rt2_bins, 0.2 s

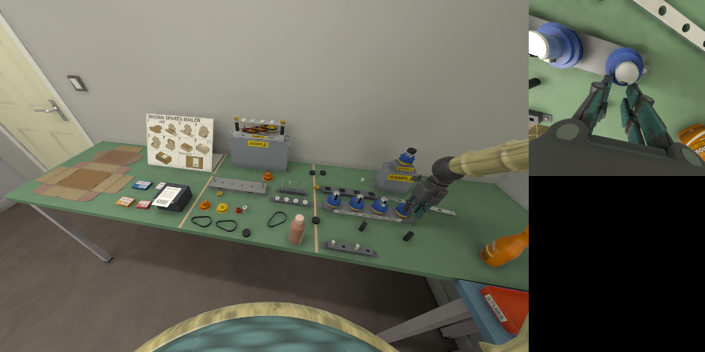R 585 -671 966, 0 -1 -100, -23 -97 1, 26. Base. Camera 135 -6 1575, 76 -4 -65, -5 -100 0

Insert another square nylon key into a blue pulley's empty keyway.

0 128 128 135 128 128 128 197 128 128 128
